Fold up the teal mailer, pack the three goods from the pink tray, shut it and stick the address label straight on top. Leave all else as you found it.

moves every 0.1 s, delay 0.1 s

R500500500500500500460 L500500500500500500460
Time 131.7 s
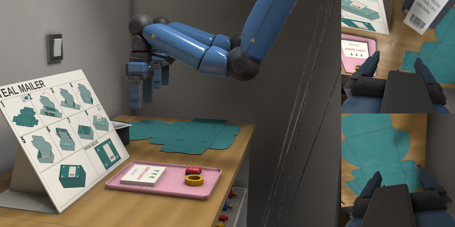C511 R490557682500600500528500596094e565515659 L478557581500600500528500596094e549522554

R514505499499500500460 L512505503501500500460
R535513499499500500460 L530513509501500500460
R549518498498500501460 L542518512502500499500
R553518497498500501500 L545518513
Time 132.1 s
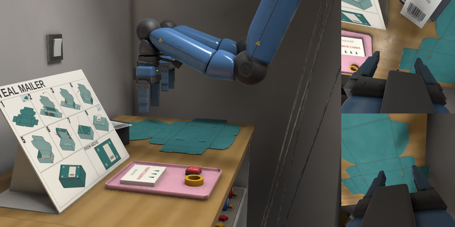C511 R503562682500600498528502596057e577521657 L488562584501600502528498596083e558526552

R552518498498500501500 L545518513502500500464
R550519498498500500500 L544519513503500499500
R550520498498500500500 L543520513503500499500
R550520498498500500500 L542520512502500499500
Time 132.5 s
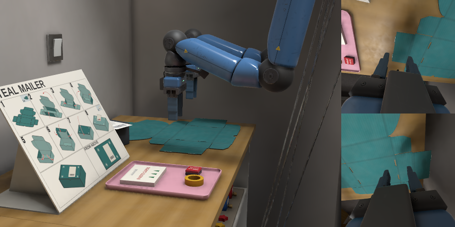C511 R526570681498600495528505596046e598528651 L508570590501600505528495596047e574530546

R550519497498500500500 L543520512502500499500
R550519497498500500500 L544519513503500499497
R551519498498500500500 L544519513
R551519498498500500496 L542520513502500499500
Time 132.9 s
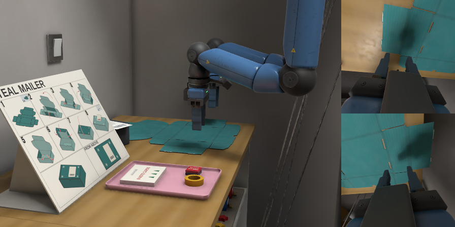C511 R548579680497600492528509596046e616530642 L527579595502600508528492596044e585530539

R542527498500500500500 L534527510
R527538499503500499500 L522537506498500500500
R514537499 L510535503497500501500
R505525500502500499500 L503523501499500500497
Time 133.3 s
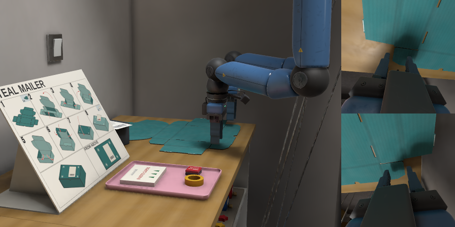C511 R561593679498600493528507596042e626529635 L538593598502600506528494596044e588530534

R501512501 L500512501500500500497
R500503500 L500504500500500500497
hold
hold
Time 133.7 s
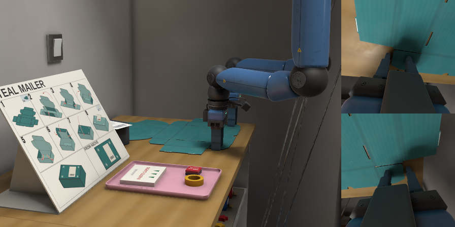C511 R561595679498600495528505596041e626529635 L538595598502600505528494596041e588530535

R500503500
hold
hold
R499502495 L502502505
R499501490 L504501509
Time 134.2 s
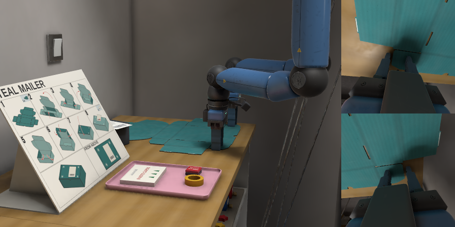C511 R561595679498600495528505596041e626529635 L538595599501600505528495596041e588530535

R499501491 L503501508
R499501495
R499499495497500501500 L501499504503500499500
R499496495495500502500 L501496504505500499500
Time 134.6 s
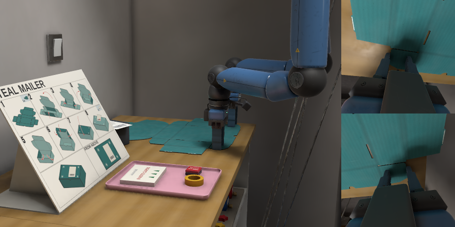C511 R561595677499600495528505596043e627529634 L539595600502600505528495596042e588530535

R499490496489500503500 L501490504511500497500
R499485495483500504500 L501484505517500495500
R498480492481500505500 L501479508519500495500
R497477489481500506500 L502475511519501495500
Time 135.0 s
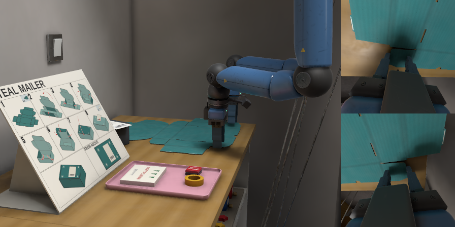C511 R561590677494598479528522594044e623529635 L539591600506598521527478594043e593529531

R496476484483500505500 L503473517517501496500
R494477478485499504500 L505475523514500496500
R492482472489499503500 L507481529511500497500
R491488467492500502500 L508488533508500498500
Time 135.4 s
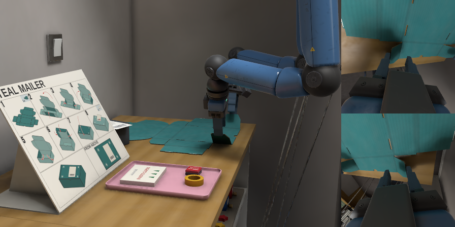C511 R559579671488591460525542587042e621529636 L541579606512591540525458587042e594529531

R490498464 L509498536
R490508464 L509508536
R490520467 L508520533501501499503
R491529471 L507528530
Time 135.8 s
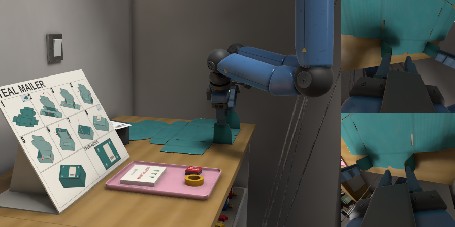C511 R556578656487589456525545585042e627529634 L545578620513589544525454585041e588530535

R493526480 L505525522
R497524487 L504523512
R499514493 L502514504
R500502499 L500502500
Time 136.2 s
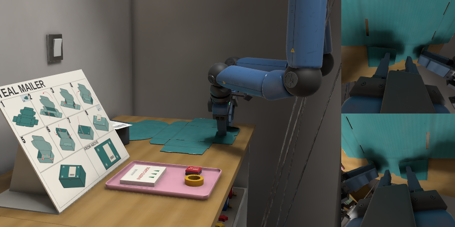C511 R553590649487589455525547585042e629529635 L547589629514588545525453585043e585530538

R502486507501500500500 L498486493499500501500
R503473515503500499500 L495473485496500501500
R501466522506500498500 L489466480494500502500
R496466528508500497500 L482466479492500502500
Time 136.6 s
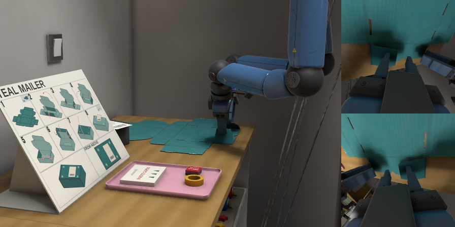C511 R554582653488590458525544586042e628529635 L545582624512590542525457586043e587530536

R486477532508500497500 L471477481492500502500
R476490535508500498500 L461490483492500502500
R470498537507500498500 L455498485492500502500
R468502536507500497500 L453502487492500502500
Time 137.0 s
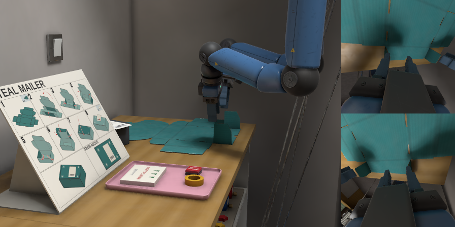C511 R547573667491595469527532591042e615530643 L532573616509595531527468591043e581530543

R466506533507500497500 L454506490492500502500
R466510529507500498500 L455510493493500503500
R465514526507500499500 L456514497494500503500
R464517524507500499500 L457517499494500502500
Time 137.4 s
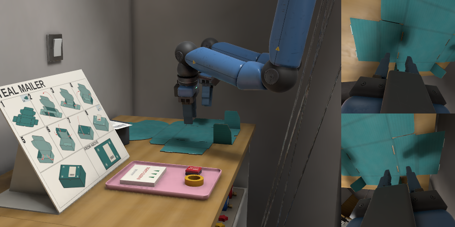C511 R532577682495598479528522594042e600529652 L511577613506598521528478594043e568528552

R463519523506500499500 L457519499494500502500
R464521522506500499500 L458520500494500502500
R472527518507500498500 L466526501493499503500
R481532512508500498500 L477532500492499503500
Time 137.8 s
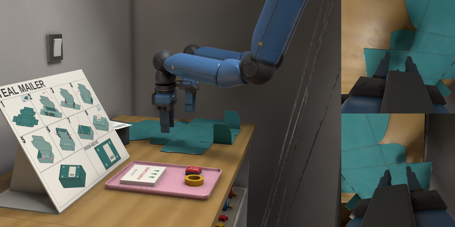C511 R516586692497599488528512595042e586524660 L493586613504599512528488595043e555523561

R491526505 L490526499495500502500
R498516501502500501500 L498515500
R501507500501500501500 L501507500
hold
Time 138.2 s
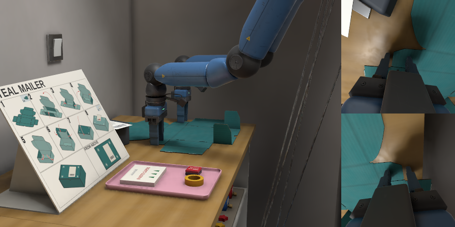C511 R512595694498600494528506596041e583523660 L488595613502600505528494596043e551521564

hold
hold
R499502493 L504502505
R498501488 L506501509
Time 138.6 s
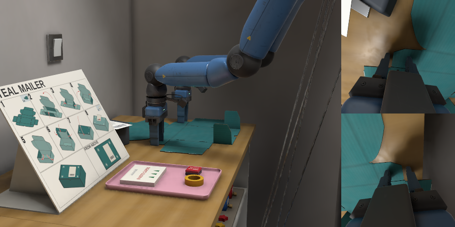C511 R512595694498600495528506596041e583523660 L488595613502600505528495596043e551521564

R499501490 L505501508
R499501495
R500499496498500501500 L502499503502500499500
R500496496495499501500 L502496503505500499500
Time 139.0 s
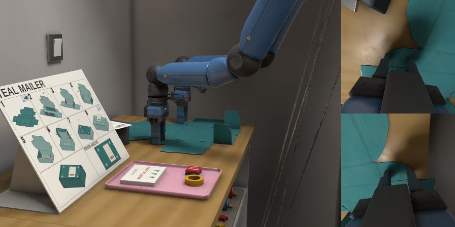C511 R512595691498600495528505596043e583524659 L489595614502600505528495596044e551521564

R500491496489500503500 L501490504511500497500
R499485495484500505500 L502484505516500495500
R499480492481500505500 L502478507519500495500
R497476489481500505500 L504475510519500495500
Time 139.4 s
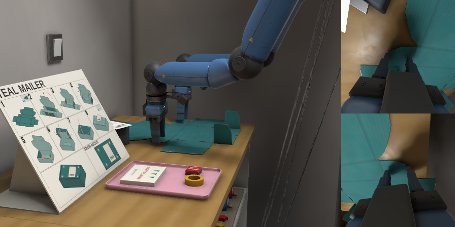C511 R512590691494598479527522594043e583523663 L490591615506598521527478594045e553523559

R496476484483499505500 L505475516517500495500
R495477478486499504500 L507477522514500496500
R493482472490500503500 L508481528510500497500
R492489468493500501500 L510488532507500498500
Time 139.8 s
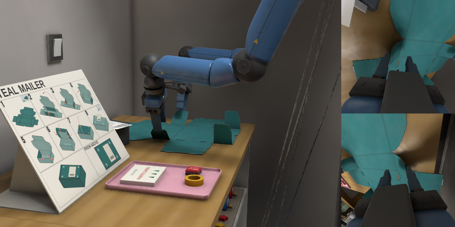C511 R510579685488591460525542587042e583522664 L491579621511591541525458587043e554523558

R491499465495500501500 L511498535
R491508464 L511508536
R491520467 L510520533
R492530471 L508530528501500499500
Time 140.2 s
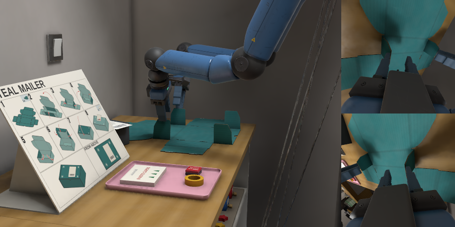C511 R506578671487589456525546585042e584524659 L496578635512589544524454586043e553522563

R493527480499500500500 L504526522
R497524488 L504524512
R500514494 L503514504
R501502499 L502502499
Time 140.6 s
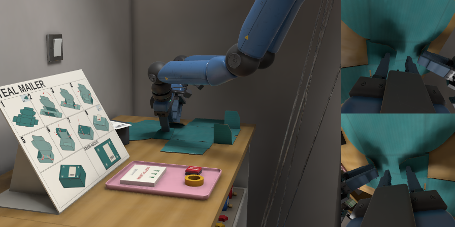C511 R503589663487588455525547585042e583524657 L498589643513588545524453585043e551520567

R503486506502500500500 L499486493498500500500
R505472514504500499500 L496472485496500501500
R509463520506500498500 L497462479494500502500
R512461521507498498533 L501461476493502502532
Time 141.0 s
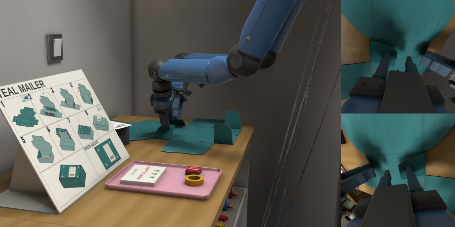C511 R505581667488590459525543587042e585525657 L497581638512590541525457587043e553522564

R512475511507492499500 L508475482494508503500
R509492501505486501500 L514492491496514504500
R507501496504484502500 L517501496497518504500
R506502496504483502500 L517501497497519504500
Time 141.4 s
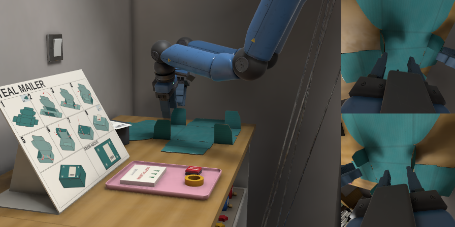C511 R510573671493594466512535593058e586525657 L501573632512594533540465585070e556523563

R506502496504483502500 L518501496497518504500
R507501496504483502500 L518501496497518504500
R507500496504483502500 L518501496498518504500
R507500496504483502500 L518500496498518504500
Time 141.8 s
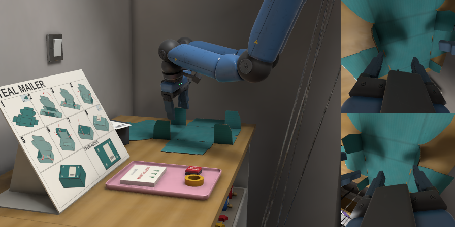C511 R512574669498596471486529595075e587525655 L509573631514596525564472572075e560524562

R507501496504483502500 L518501496498518505500
R507502496504483503500 L517501497497518505500
R507501496504483503500 L517501497497518504500
R507501496504483502500 L518501496498518504500
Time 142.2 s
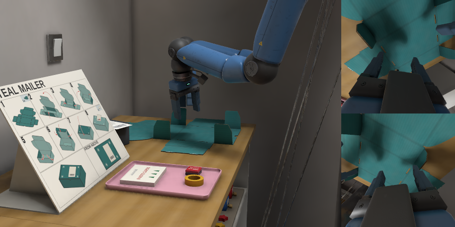C511 R515574667501597477461522589075e589526653 L516574629513598518583480552075e564526561

R507501495504483502500 L518501496498518504500
R507501496504483502500 L517500496497517504500
R506501496504483502500 L518501496497517504500
R507501496504483502504 L518501497498518504500
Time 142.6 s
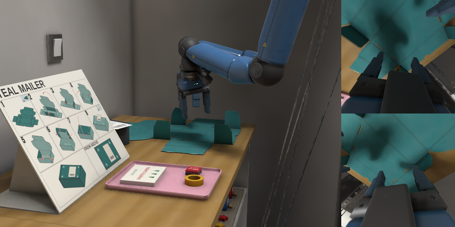C511 R518575666503599483438515577075e592527651 L524574627511599511595487528075e568527559

R507501496504483502500 L518501496498518504500
R507501496504483502507 L518501496497518504500
R507502495504483503500 L517501496497518504500
R506503495504483503505 L518502496498518504505
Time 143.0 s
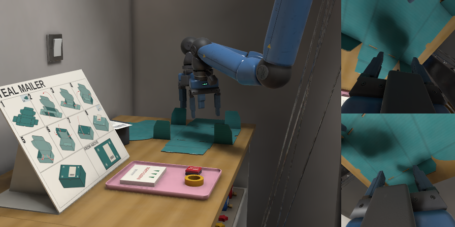C511 R521575664504599490420509559082e596528648 L532575626506600505600494501075e573528557

R506504495505483502500 L520505495498518504500
R506506495504484502500 L521511493498517504500
R505513493504485502500 L523525489498511503500
R504523490503486502500 L522535484499506502500
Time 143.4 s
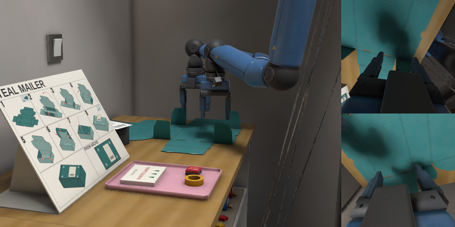C511 R524578662501600497407502537086e601529646 L541579623501600501597499476078e578529551

R500535487502492501500 L509525473
R498543487 L495510465
R497538491 L493502475
R499528497500500501500
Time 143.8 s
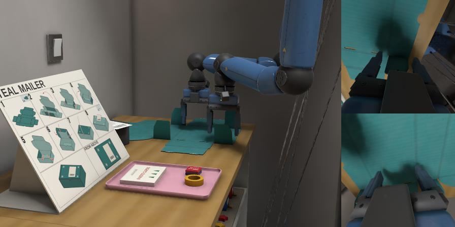C511 R524595656501600500404500528085e602530645 L543588610500600500596500473080e583530541

R500516500
R502517500
hold
hold
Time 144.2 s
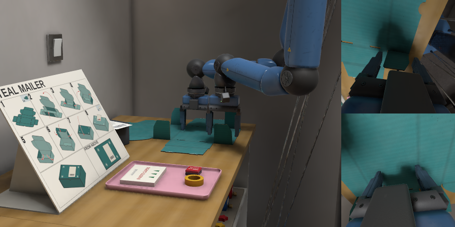C511 R523595656500600500404500528086e601529646 L544587610499600500596501473080e583530541

hold
hold
L497500502
L495500502
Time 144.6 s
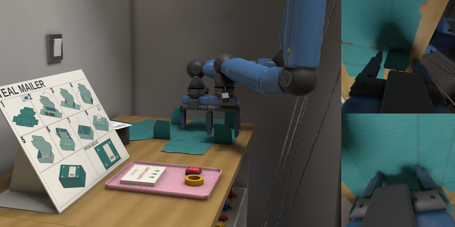C511 R523595656500600500404500528086e601529646 L543587610499600500596501473080e583530541

hold
hold
L497501501
L493501502
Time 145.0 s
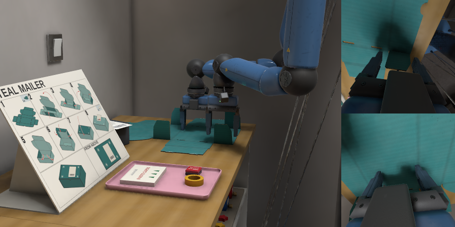C511 R523595656500600500404500528086e602529645 L543587610500600500596500473080e583530542

L488500502
L484493503
L480485504
L474480507
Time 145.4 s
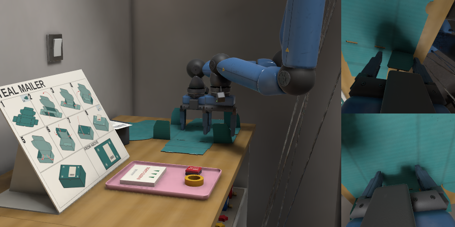C511 R523595656500600500404500528086e601529646 L539585610500600500596500472081e581530544

L468481510
R502517500500499500503 L463487511
L461494512
L462502512
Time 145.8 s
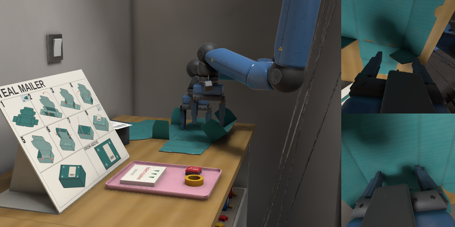C511 R523595656500600500404500528086e601529646 L527578614501600500596499472081e573529553

L470506511
L498501509
L527494507
L545497507501500503500
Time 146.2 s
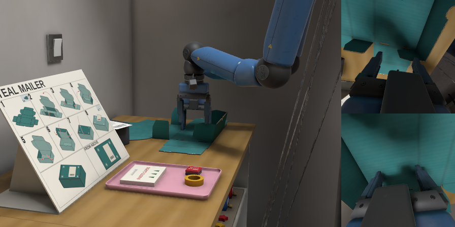C511 R523595656500600500404500528086e602529645 L523577618500600500596500473080e572528555

L550504507501500504500
L545516506502500506500
L536526506502500507500
L521532507502500506500
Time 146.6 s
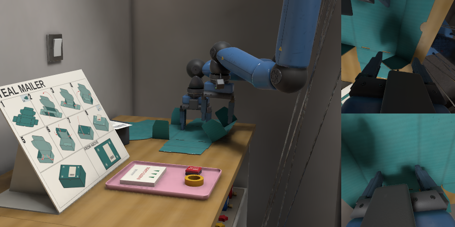C511 R523595656500600500404500528086e601529646 L543581620492600502596508473080e581530546

L505531509502500504500
L491515510501500502500
L481495510500500499476
L479483509498500494500
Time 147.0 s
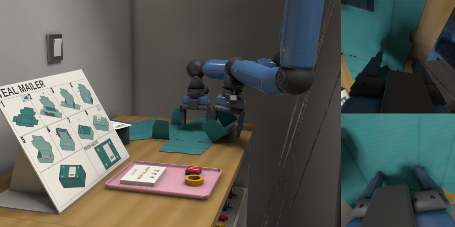C511 R523595656500600500404500528086e601529646 L545589623486599504595514473080e581530548

L482481507497500490500
L488488506498500493500
L494497503
hold
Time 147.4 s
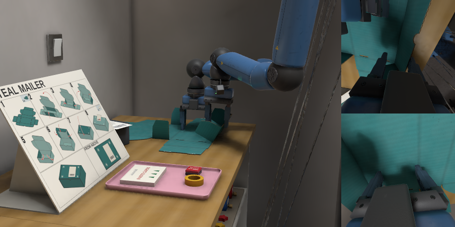C511 R523595656500600500404500528086e601529645 L540583625496600501596504472056e577529554

L497500501500500500460
L497501501500500499460
L497502501500500499460
L496502502500500500472
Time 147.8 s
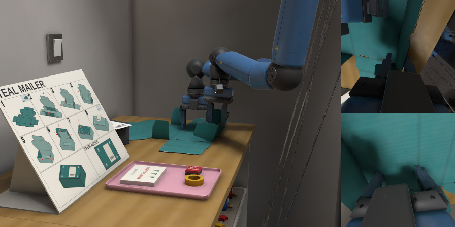C511 R523595656500600500404500528086e601529646 L540583625497600501596503472021e577529554

hold
hold
R502513501500499500504 L498502501
R501498507 L498504501499499498500
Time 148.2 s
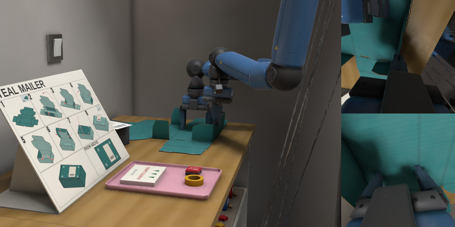C511 R523595656500600500404500528086e601529645 L539583625496600502596504471003e577529554

R497483514 L498507501498499496500
R481480521 L499511500
R469490525 L500514500
R463499527 L501515500
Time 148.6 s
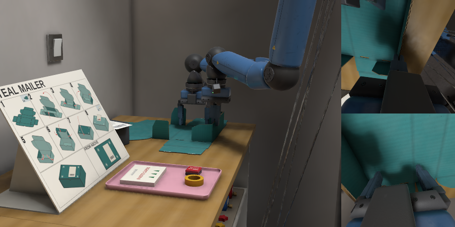C511 R518589662500600500404500527090e594528648 L539583626499600501596501472002e576529555

R465503529
R480504536 L500515500
R497503540
R503502527
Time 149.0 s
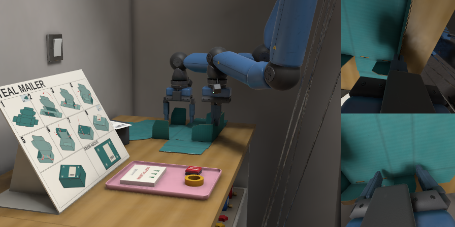C511 R508590676500600500404500527090e584524654 L539583626499600501596501472002e576529555

hold
hold
hold
hold
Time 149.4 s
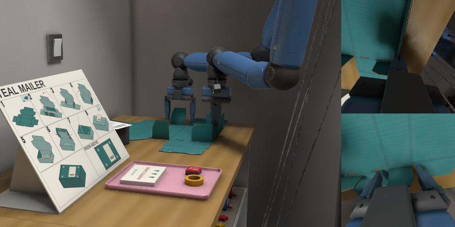C511 R509590680500600500404500527090e584525654 L539583625499600501596501472002e576529555

hold
R499502502
R498503503
R497503503
